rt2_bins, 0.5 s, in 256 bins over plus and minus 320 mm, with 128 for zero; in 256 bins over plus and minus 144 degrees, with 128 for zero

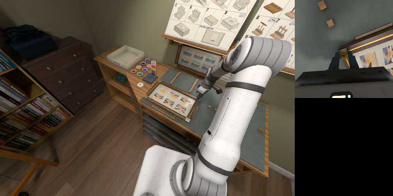R 604 -52 888, -1 0 -100, -82 57 0, 24. Base. Camera -4 173 1526, 59 19 -78, 30 -95 0

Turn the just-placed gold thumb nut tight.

0 128 128 128 128 128 72 219 128 128 128
